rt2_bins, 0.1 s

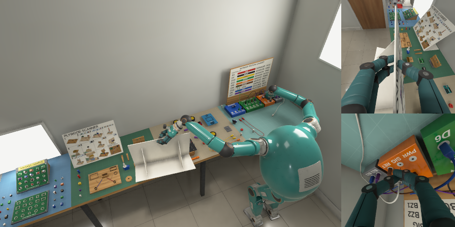R 662 -380 904, 40 -37 -84, 57 82 -9, 0, tips 0 -5 142, 12 -3 143, -12 14 148. L 288 850 1216, 15 77 -62, 98 -18 2, 0, tips 0 5 145, 12 -11 145, -12 -6 145. Base. Camera -691 1020 2305, 73 -20 -66, -33 -94 -8

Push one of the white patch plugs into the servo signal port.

0 128 128 128 128 128 128 255 128 128 128 128 128 128 128 128 128 128 128 128 128 128 128 255 128 128 128 128 128 128 128 128 128 128 128 128
